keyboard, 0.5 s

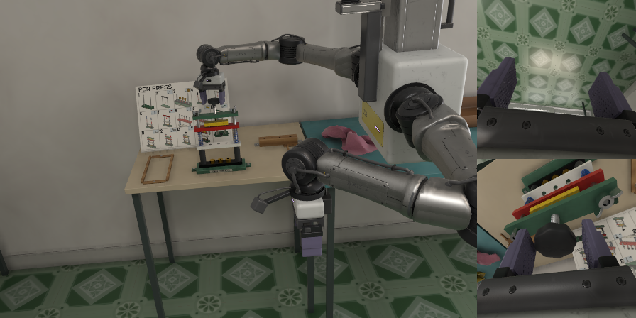R -143 575 1665, 0 100 0, -97 0 22, 60. L 98 579 783, 0 100 0, -2 0 100, 94. Base. Camera 1628, -4 45 89, 100 8 0

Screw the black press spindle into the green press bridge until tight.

R> r27 z2
